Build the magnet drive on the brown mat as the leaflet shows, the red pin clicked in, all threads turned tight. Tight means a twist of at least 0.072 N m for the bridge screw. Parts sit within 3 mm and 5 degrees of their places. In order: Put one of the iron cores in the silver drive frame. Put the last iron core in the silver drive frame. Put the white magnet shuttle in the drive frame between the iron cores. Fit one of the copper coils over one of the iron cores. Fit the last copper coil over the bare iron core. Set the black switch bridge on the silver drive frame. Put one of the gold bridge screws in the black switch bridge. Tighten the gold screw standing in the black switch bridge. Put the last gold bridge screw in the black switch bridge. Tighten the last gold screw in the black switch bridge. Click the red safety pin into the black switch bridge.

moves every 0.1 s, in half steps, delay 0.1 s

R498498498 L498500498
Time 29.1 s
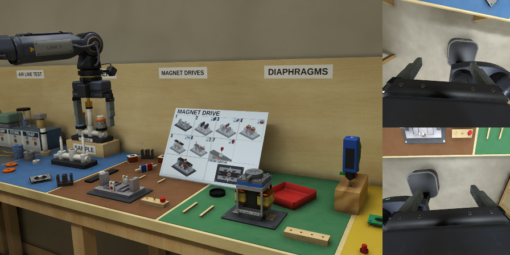C511 R427550524500600500589500454110e371495469 L265545594500600500589500454110e223496528

B502498497
B508491491
B515482482
B522473473
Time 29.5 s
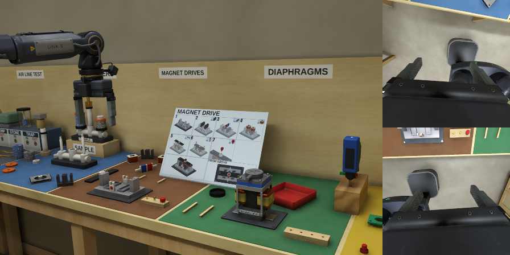C511 R430549522500600500588500453110e373495469 L269545595500600500588500452110e225496530

B528467467
B533460460
B537455455
B539452452
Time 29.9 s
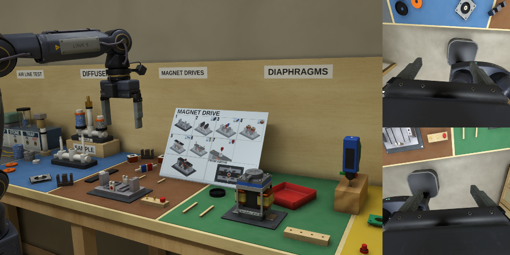C511 R454549510500600500582500443110e389495464 L302545601500600500582500443110e248496540

B540450450
B540450450
B540452451
L498498498 B537455454
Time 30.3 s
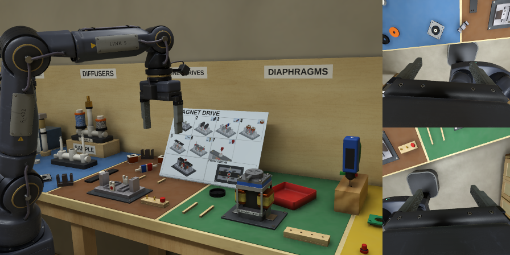C511 R483550490500600500573500431110e411495455 L347545603500600500572500431110e284496550

B531462461
B527467466
B521475474
B515483482
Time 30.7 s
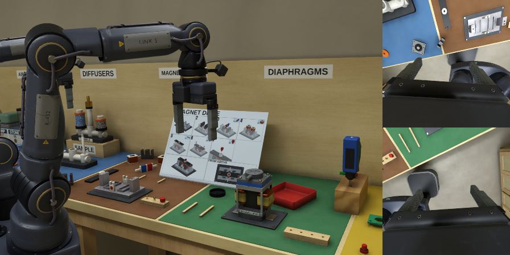C511 R503550472500600500564500423110e428495444 L381545599500600500564500423110e314496555

B507492492
hold
hold
hold
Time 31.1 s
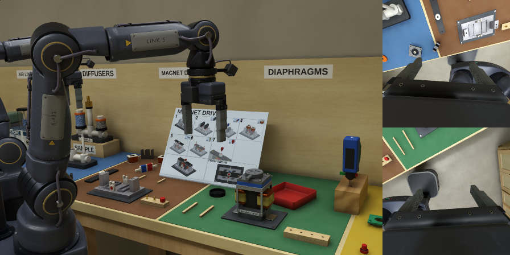C511 R506550468500600500563500422110e433495441 L388545599500600500562500422110e322496556

hold
hold
hold
hold
L490522501500506500493
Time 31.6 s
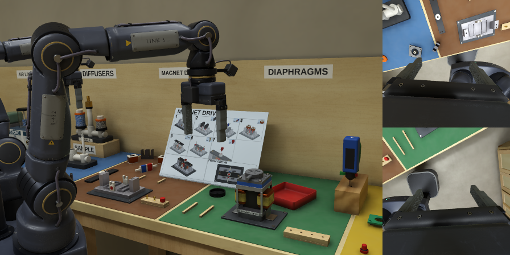C511 R506550468500600500563500422110e433495442 L387545599500600500562500422110e322496556

L484548503500512500481
L475568506500518500500
L471584507500522500469
L469594507500524498500
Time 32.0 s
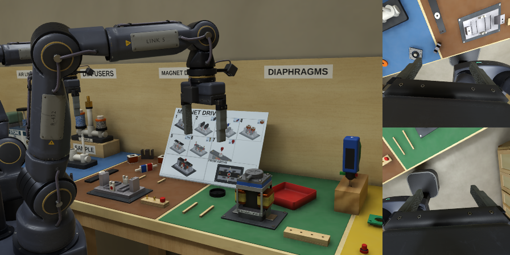C511 R506550468500600500563500422110e433495442 L384555600499600500555500417110e321496554

L467594507500524498460
L467594507500524500460
L469594507500524500460
L467596507500524500466
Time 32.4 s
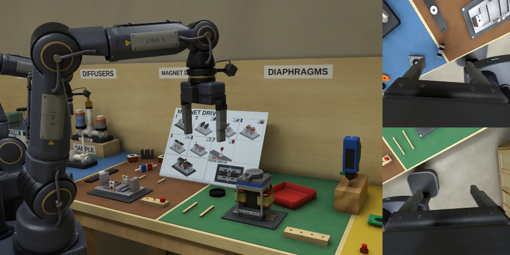C511 R506550468500600500563500422110e433495442 L378576601500600500539500408087e320496553

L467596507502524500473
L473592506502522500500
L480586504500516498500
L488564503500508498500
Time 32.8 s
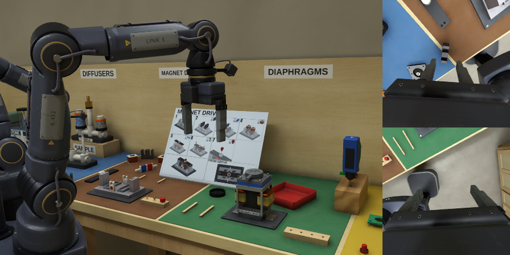C511 R506550468500600500563500422110e433495441 L372595603500600500524500403046e325495557

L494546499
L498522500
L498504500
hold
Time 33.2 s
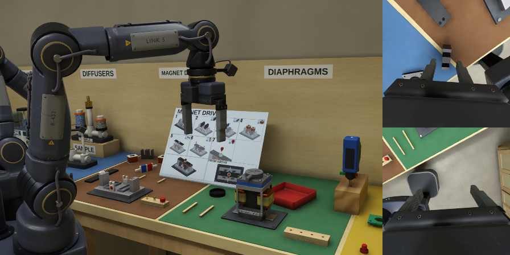C511 R506550468500600500563500422110e433495441 L370608603500600499518499402046e331495563

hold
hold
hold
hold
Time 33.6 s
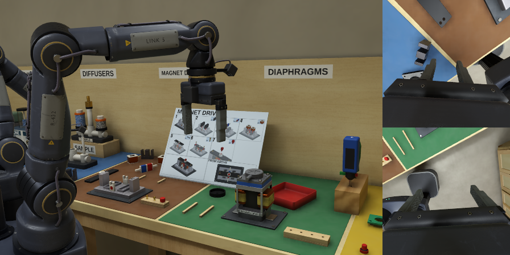C511 R506550468500600500563500422110e433495441 L370608603500600500518500402046e331495563

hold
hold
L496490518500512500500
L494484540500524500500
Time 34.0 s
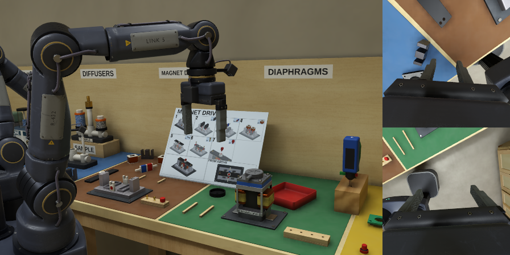C511 R506550468500600500563500422110e433495441 L370608603500600500518500402046e331495563

L492486562500530500500
L492492572502534500500
L493504558502528500500
L495516532500518500500
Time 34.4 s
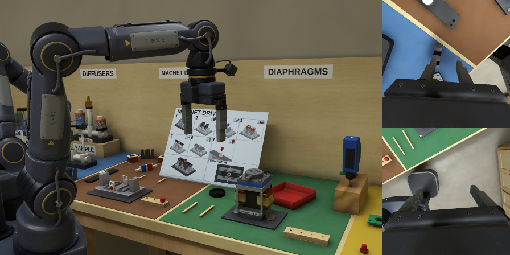C511 R506550468500600500563500422110e433495441 L369605616500600500497500400046e335496567

L497514516
hold
hold
hold
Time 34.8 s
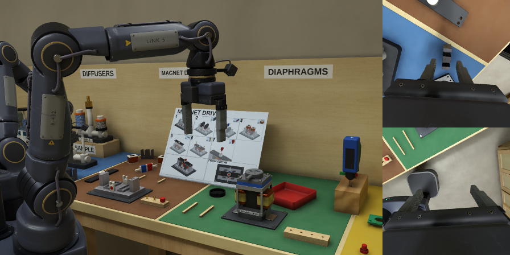C511 R506550468500600500563500422110e433495441 L369608621500600500489500401046e338497571

L498512498502500500488
L498526498
L498532498500498500500
L500530498
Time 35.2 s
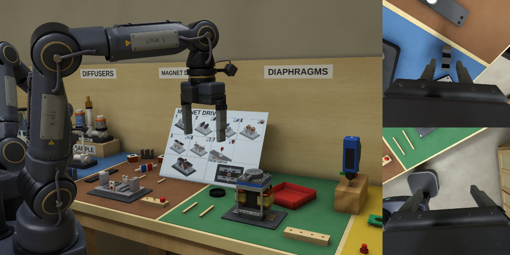C511 R506550468500600500563500422110e433495441 L368611620500600500489500401046e339497572

L500526498
L498522498
L498514498
hold
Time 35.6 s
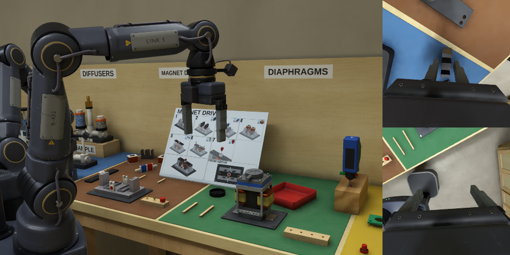C511 R506550468500600500563500422110e433495441 L369616620500600500490500401034e342499576

hold
L498498500500500500466
hold
hold
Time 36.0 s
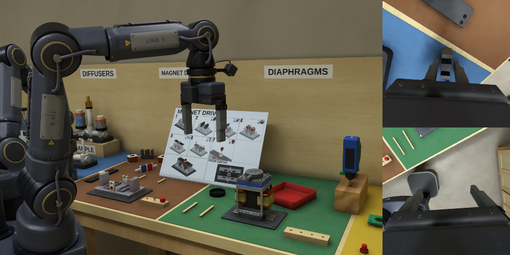C511 R506550468500600500563500422110e433495441 L369618620500600500489500401034e342499577

L498498498
hold
hold
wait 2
L498474498
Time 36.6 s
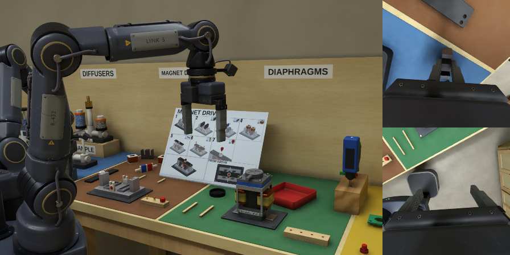C511 R506550468500600500563500422110e433495441 L369618620500600500489500401021e342499577

L498446498
L500418500
L504402496500498500500
L526412480500484500500
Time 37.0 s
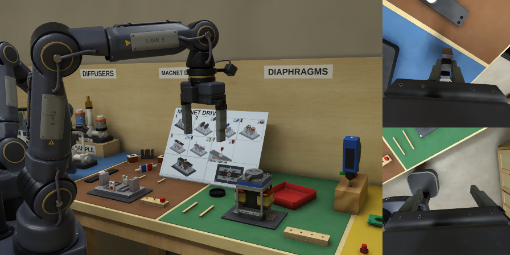C511 R506550468500600500563500422110e433495441 L368608620500600500489500401021e337497570

L550438462500470500500
L571464448500458500500
L580488441500450500500
L584498439498448500500
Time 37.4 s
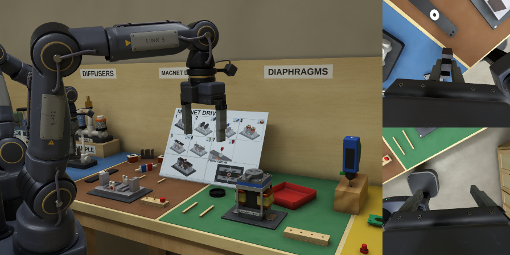C511 R506550468500600500563500422110e433495442 L379593613500600500510501401021e332495564

L586498437498446500500
L584498437500446500500
L586498437500446500500
L584498437500446498500
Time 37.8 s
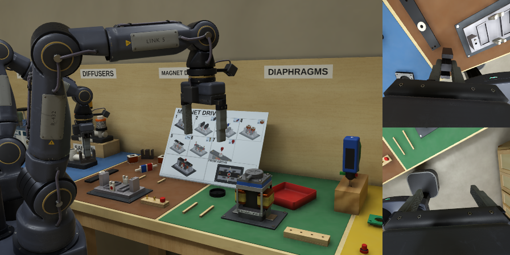C511 R506550468500600500563500422110e433495441 L395594601499600500544500410021e338495567

L582498439500448498500
L575506445500450500500
L564518454498456500500
L539538471500474498500
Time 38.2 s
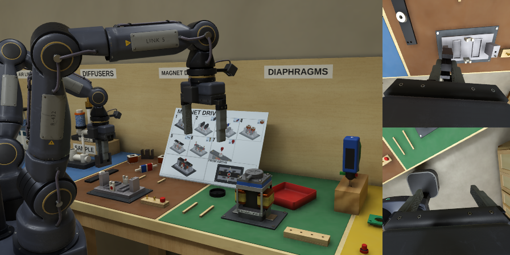C511 R506550468500600500563500422110e433495441 L416594586499600500579501438021e351496570

L515552487
L500550496
L496540500498500500500
L498522502
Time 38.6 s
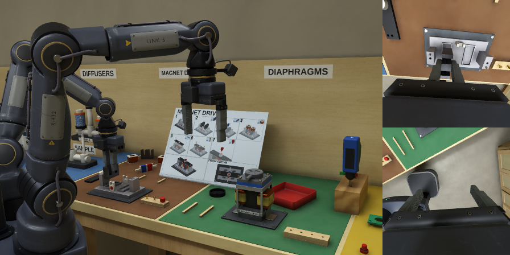C511 R506550468500600500563500422110e433495441 L422603582499600500585500447021e361498572

hold
hold
L496496500
hold
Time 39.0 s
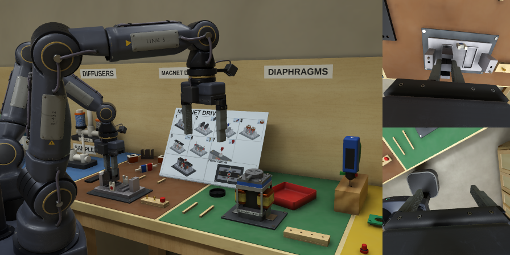C511 R506550468500600500563500422110e433495441 L422608582499600499585500448021e363499573

hold
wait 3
L498500500
L498504500502500500500
L498508500
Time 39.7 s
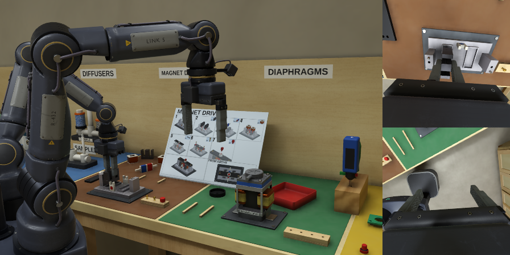C511 R506550468500600500563500422110e433495441 L422608582499600499585500448021e363499574

L498508498
L498508500
L498508500
L498508500
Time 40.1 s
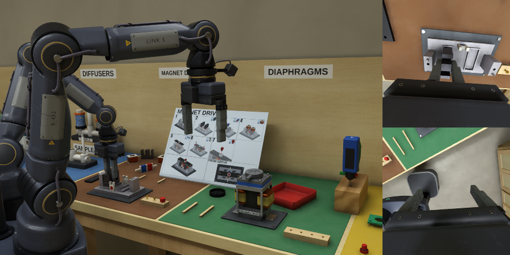C511 R506550468500600500563500422110e433495441 L422611582499600500585501448021e364499574

L498508500
L498504500
hold
hold
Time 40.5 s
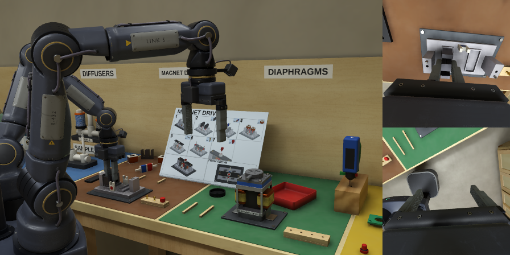C511 R506550468500600500563500422110e433495441 L422613582499600500585501448021e366500574

L498500498500500500510
hold
hold
hold
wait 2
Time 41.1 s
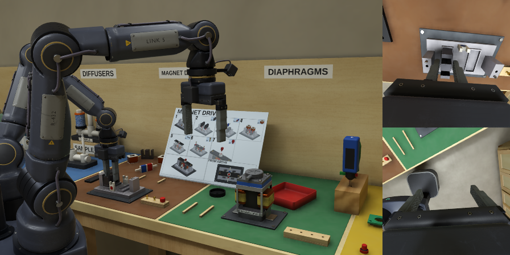C511 R506550468500600500563500422110e433495441 L422613582499600500585501448030e366500574

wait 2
L498498500
hold
L498488500
L498470500
L499452512502500498503
